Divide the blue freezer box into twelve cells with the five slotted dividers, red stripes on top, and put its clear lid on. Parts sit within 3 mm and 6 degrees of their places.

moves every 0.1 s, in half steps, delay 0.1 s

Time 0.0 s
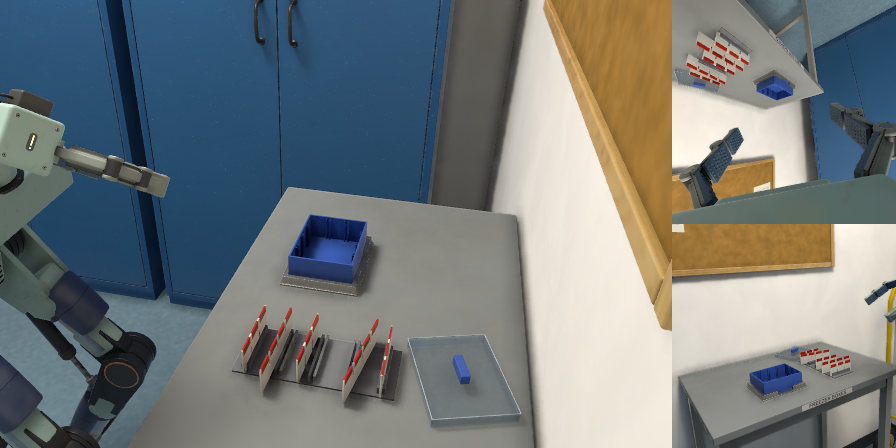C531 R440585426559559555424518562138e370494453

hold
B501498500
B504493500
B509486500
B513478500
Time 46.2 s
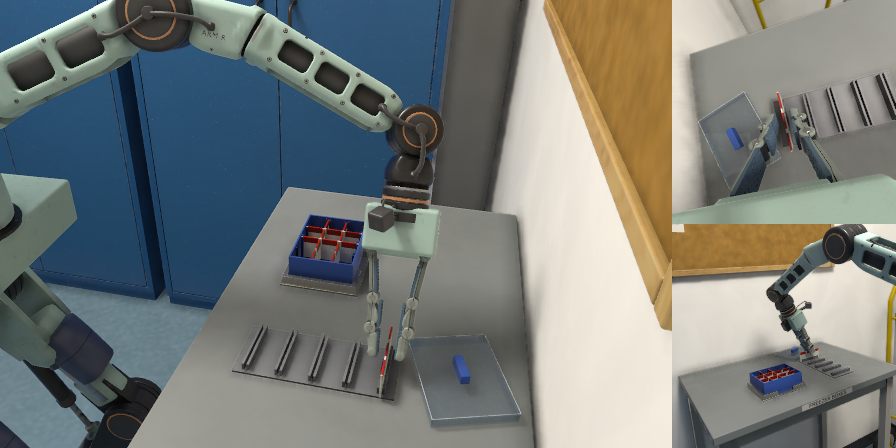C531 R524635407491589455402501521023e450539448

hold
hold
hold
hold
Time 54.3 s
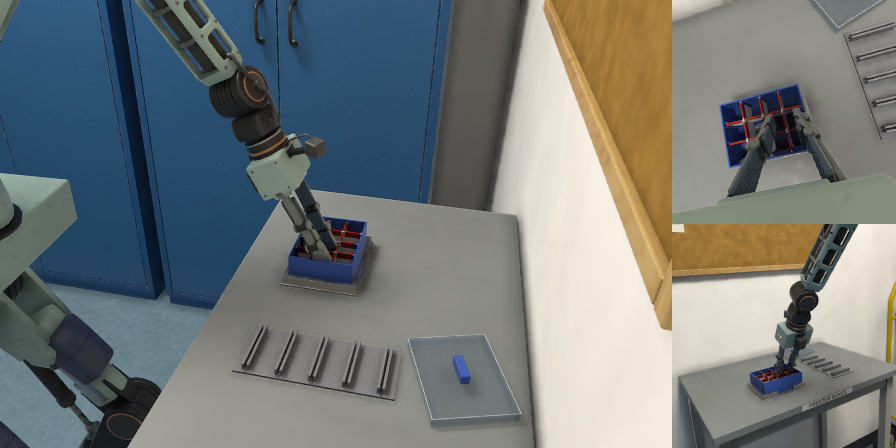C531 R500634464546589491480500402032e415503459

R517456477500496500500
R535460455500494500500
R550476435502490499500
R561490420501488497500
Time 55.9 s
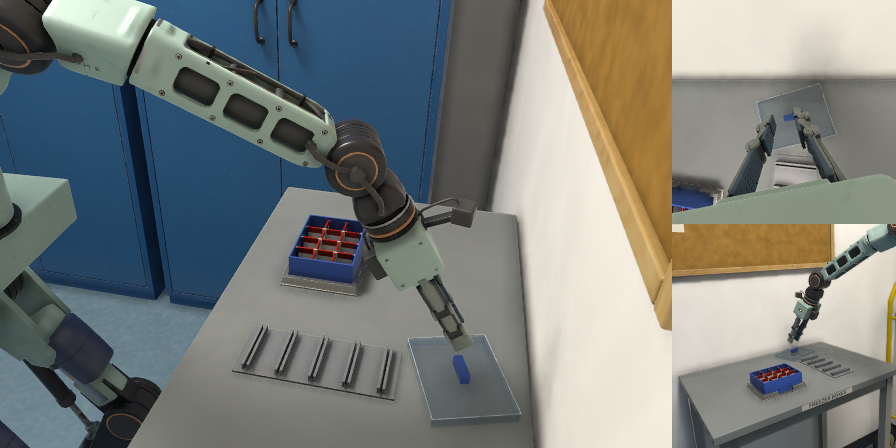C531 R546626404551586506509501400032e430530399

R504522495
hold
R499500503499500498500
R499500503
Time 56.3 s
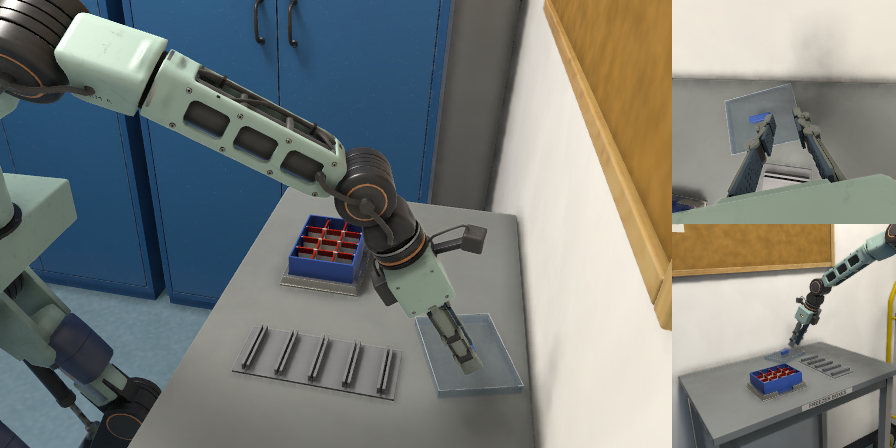C531 R548631402551586506511501401032e432535397

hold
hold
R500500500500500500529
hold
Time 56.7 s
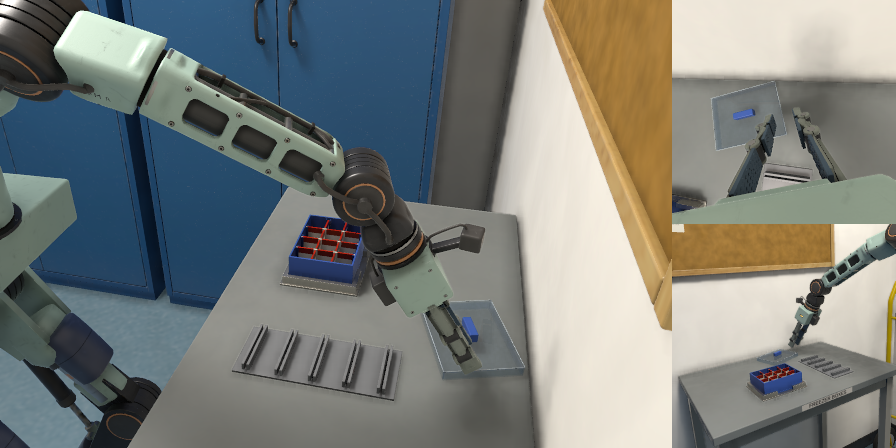C531 R548631402552585506511500401032e432534397

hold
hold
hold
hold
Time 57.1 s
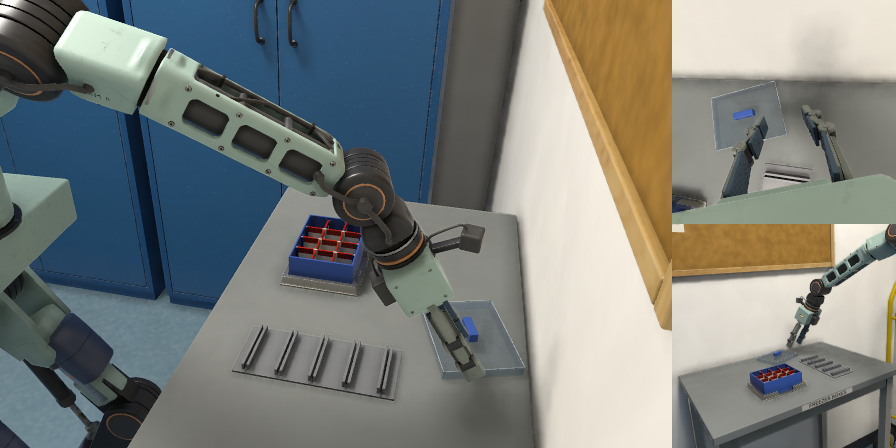C531 R548631402552585506511500401061e432535397

R502500503
R506500515
R511500533
R518500552
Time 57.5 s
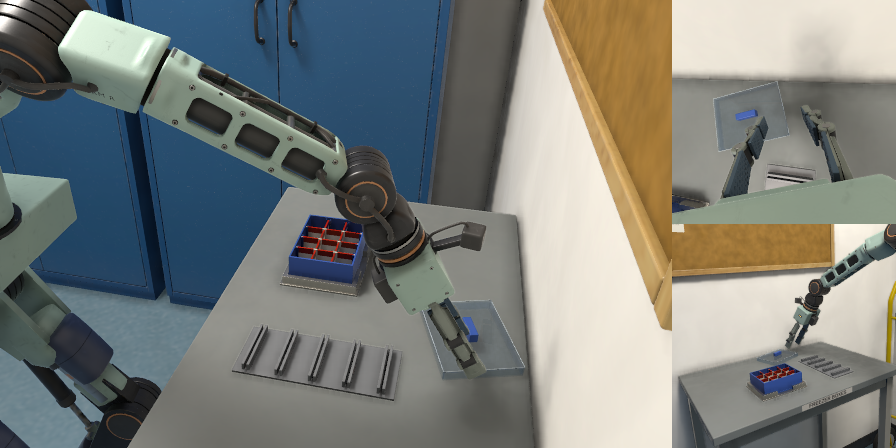C531 R549632404552585506511500401061e433535398

R521500562500502500500
R521502562
R518506552
R511516533
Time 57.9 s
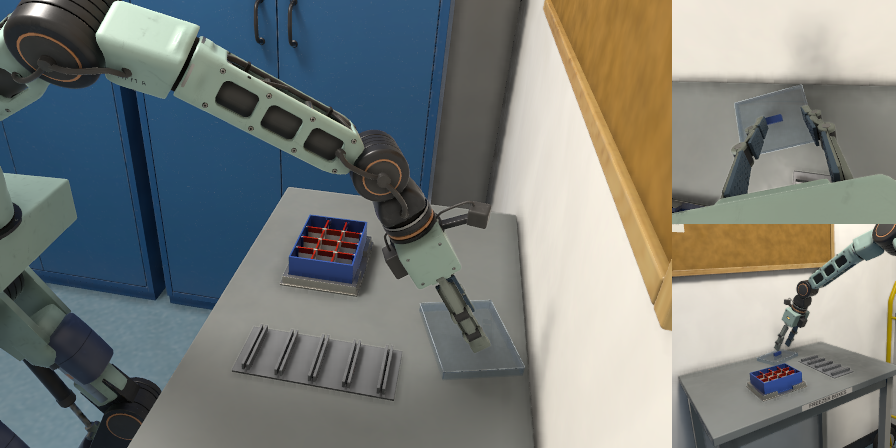C531 R553632417551586506510500401061e437534406

R504524516
R501522506
R499516503
R500510500
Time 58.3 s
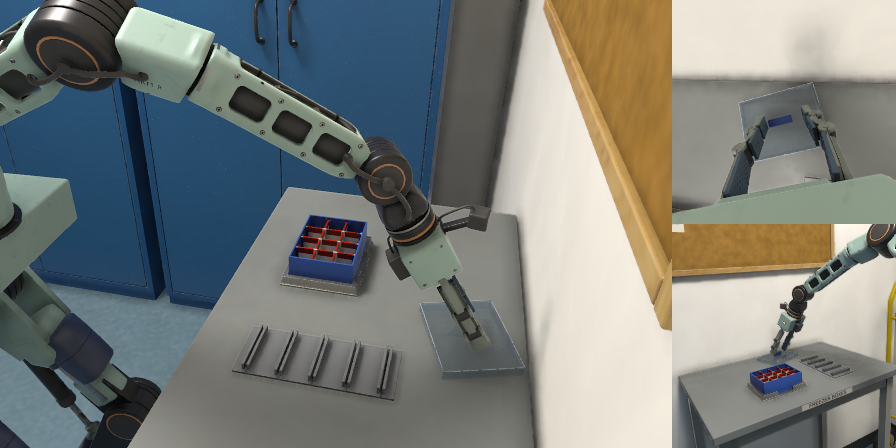C531 R554636421552585506510500401061e440536409

hold
hold
hold
R500486500
R499472503
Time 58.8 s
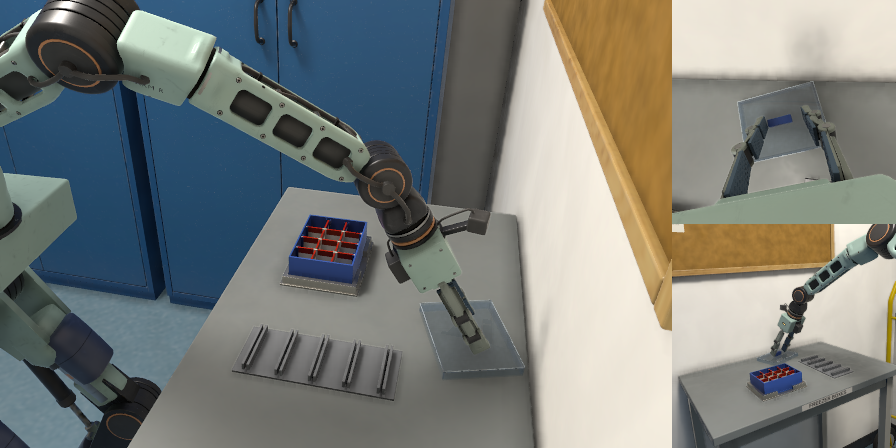C531 R554637421552586506510500401061e441536409

R501470506
R503482510500498500500
R503502510
R501522506
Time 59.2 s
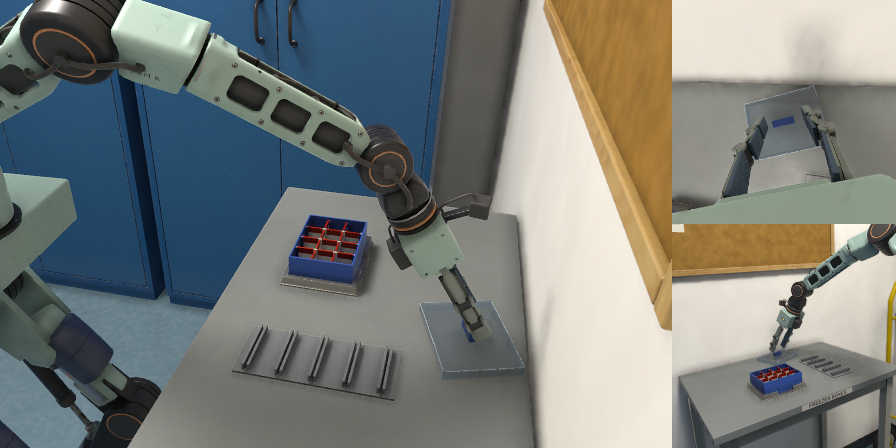C531 R554632422552585506511500401061e439534410

R502528503
R501522502
R500512500
hold
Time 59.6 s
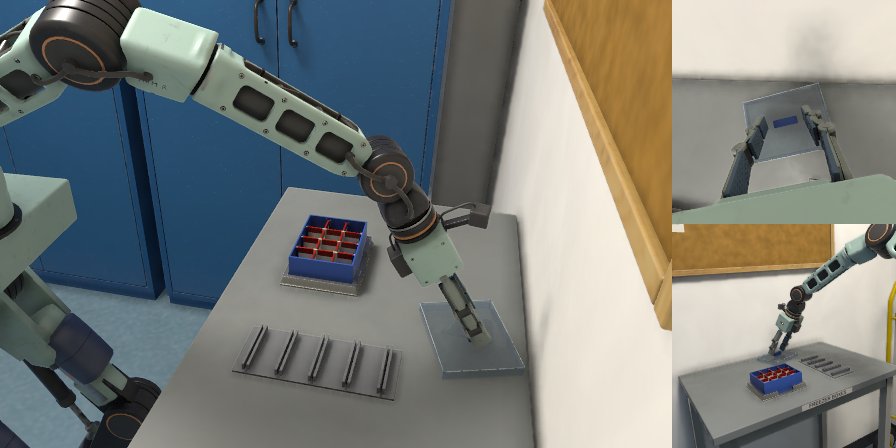C531 R555636423552585506511500401061e441536410

hold
hold
R499500498500500500460
R499500498500500500460
R500500500500500500460
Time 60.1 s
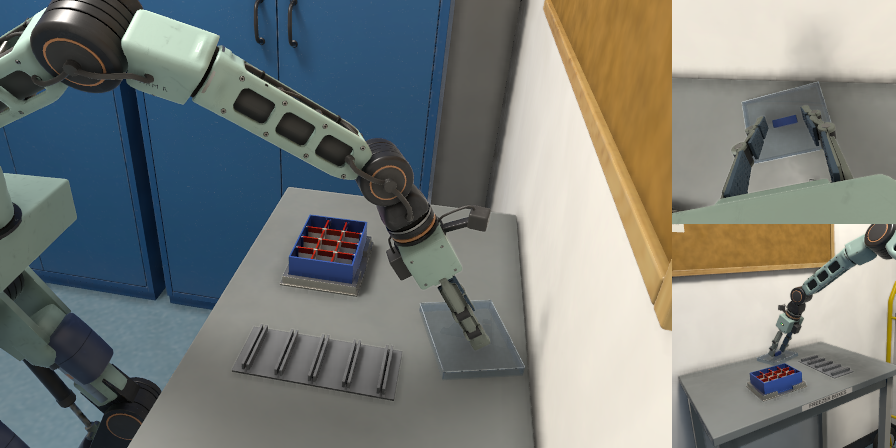C531 R555637423552585506511500401058e441537410

R501498502500500500460
R500500500500500500490
R500500500500500500490
R500500500500500500490
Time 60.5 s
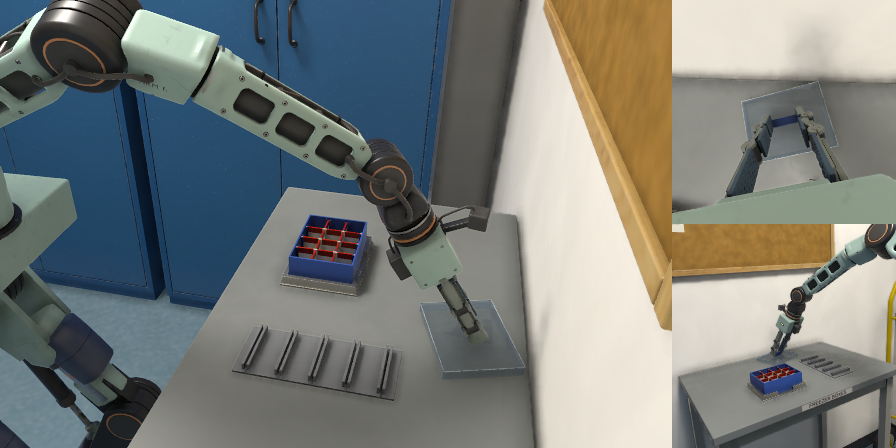C531 R555637423552585506511500401041e441536410

hold
R500488500
R500466500
R497440502
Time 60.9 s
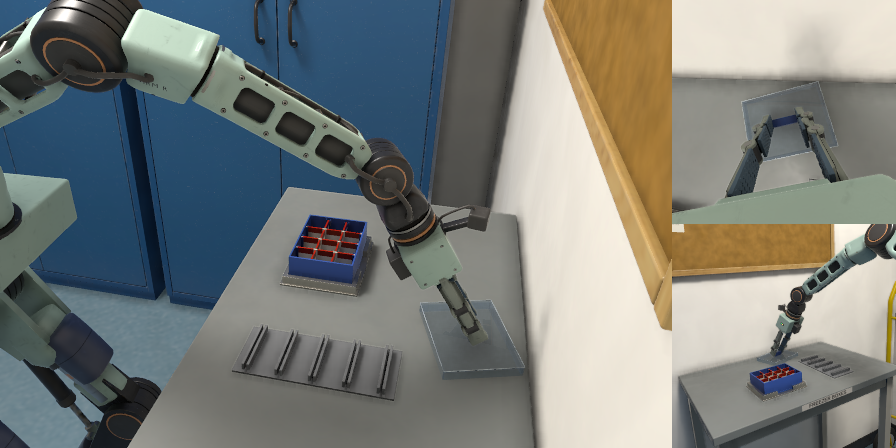C531 R555636423551586506511500401040e441536410

R492422507
R478426522502504499500e467452507
R456450541502508499500
R439474555501510497500
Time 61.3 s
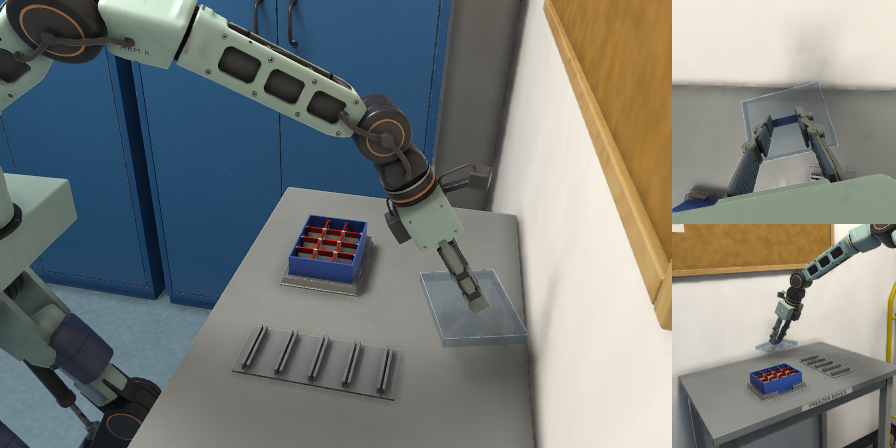C531 R552622425552585506510501400040e435528411

R427486566501512497500
R421494572503514498500
R419496573503514498500
R420498570502514499500
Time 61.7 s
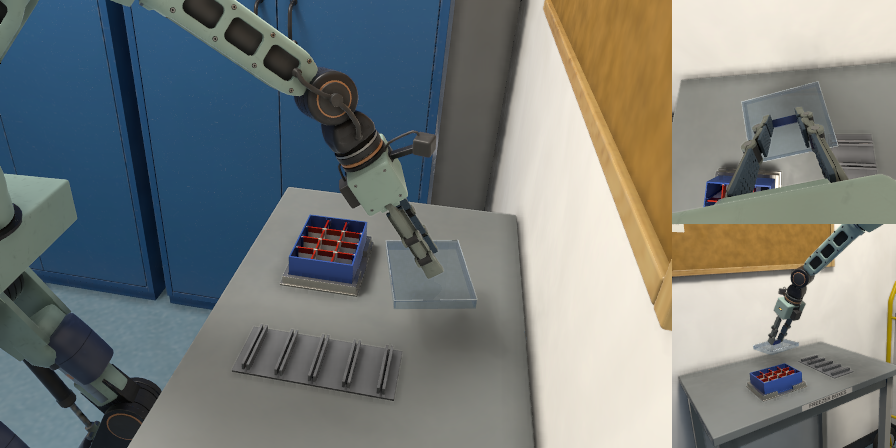C531 R537618439555584502501502400040e426512424

R421498572502514499500
R423496571502512499500
R422496569502512499500
R425498567502514499500
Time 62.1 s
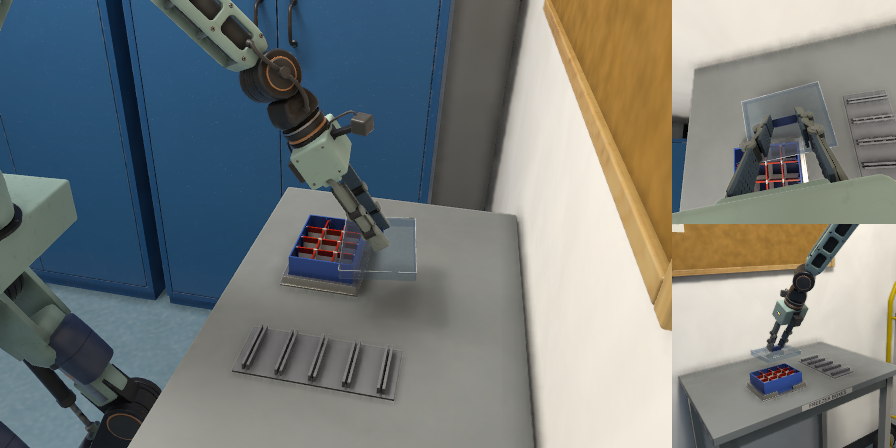C531 R521618453556583499492504400040e415502445

R431504564502514499500e453484572
R440510557502510499500e461492561
R460516539502506499500e476500550
R477516524502504499500e488506536
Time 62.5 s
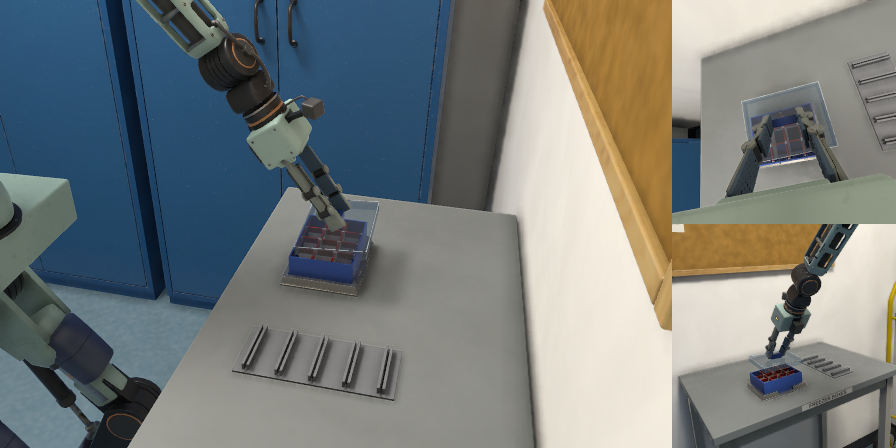C531 R504619468557582494482505402040e404498461

R490510510e496504518
R497502502e500500504
Re502500499
hold
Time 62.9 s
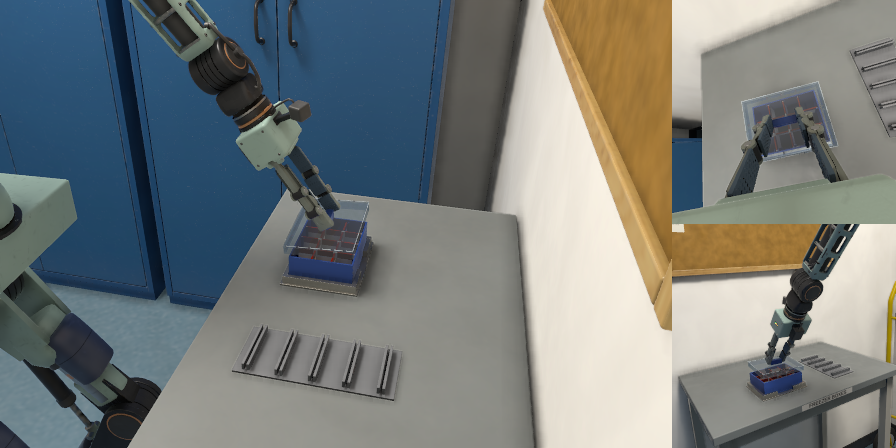C531 R501621471557582494480506402040e402498466

R500502500
R500504500497500499500
R500508500
R500510500
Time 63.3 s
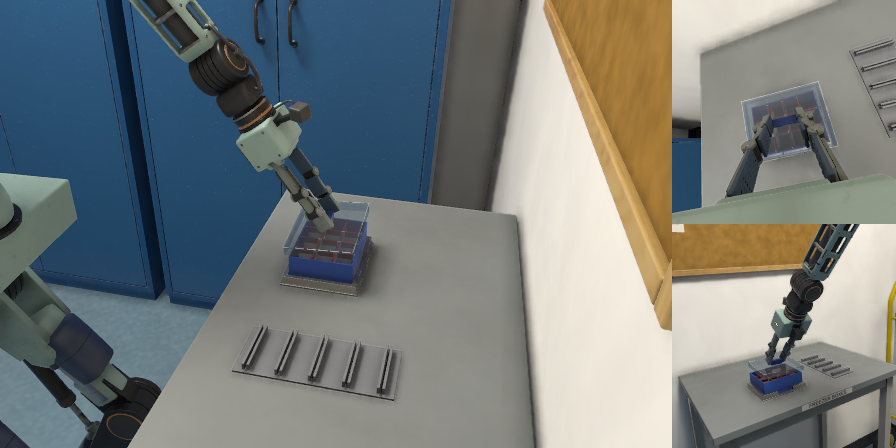C531 R501622471557582493480506402040e403499467

R500510500
R503508501
R505506504499500503500
R506508503498500505500
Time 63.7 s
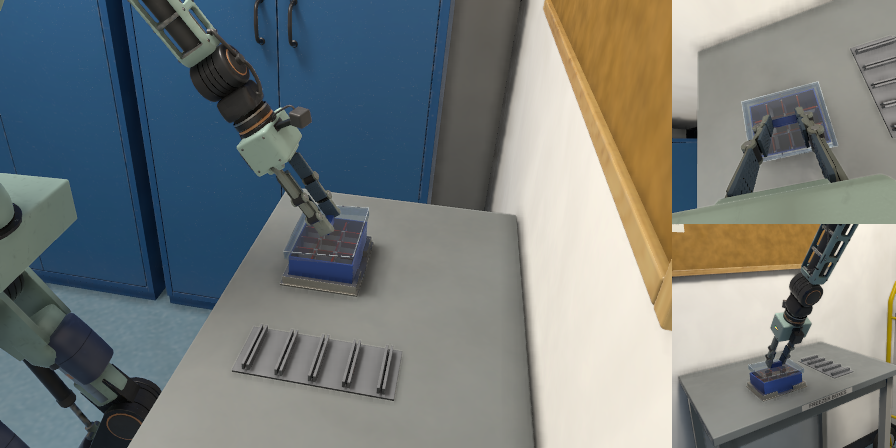C531 R501624471557582493480505402040e404500471

R505508502495500507500
R503510501496500509500
R503510501496500509500
R500508500
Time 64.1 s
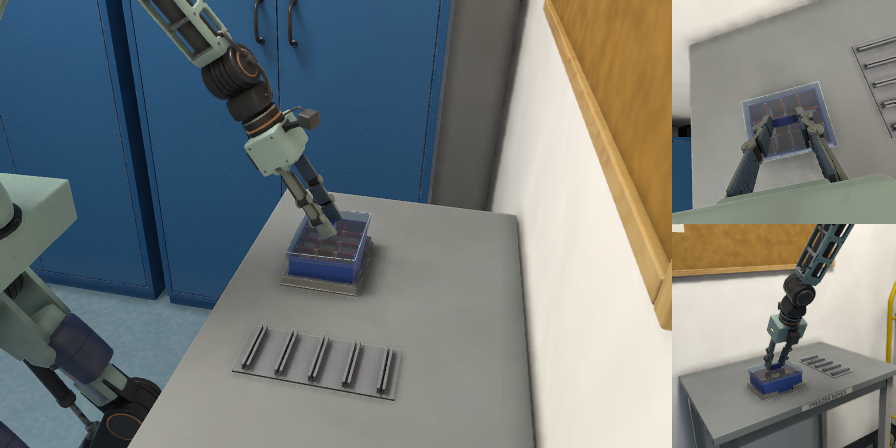C531 R502626472553585490480501402040e408501465

R498506501
R498508501
R500510500
R500508500
